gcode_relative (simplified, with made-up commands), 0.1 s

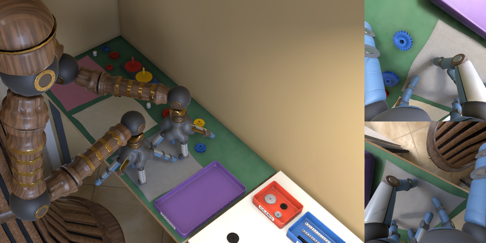R 360 -92 801, 0 0 -100, 3 100 0, 59, tips 0 -39 179, 146 0 157, 0 39 179, -146 0 157. L 542 -45 803, 0 0 -100, -3 -100 0, 60, tips 0 40 179, 146 0 157, 0 -39 179, -144 0 159. Base. Camera 47 -1104 2297, 29 59 -75, 91 -41 3

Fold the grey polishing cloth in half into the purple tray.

T1 G91 G1 X0.0 Y-0.1 Z-1.1 A0.0 B0.0 C0.0 S59.9
T2 G91 G1 X-0.1 Y0.0 Z-0.7 A0.0 B0.0 C0.0 S60.3
